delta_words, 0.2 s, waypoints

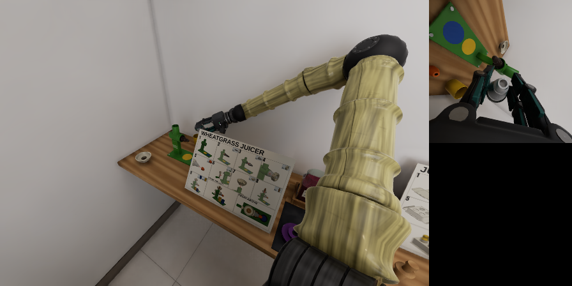R -74 435 774, -89 45 11, -45 -89 -4, 39. Base. Head -39 34. Camera 637, 0 56 83, 100 0 0

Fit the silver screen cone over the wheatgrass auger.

R left 1 down 13 near 16 tipaway 7 ccw 6 tipright 1 close 38 B500500500 E500500
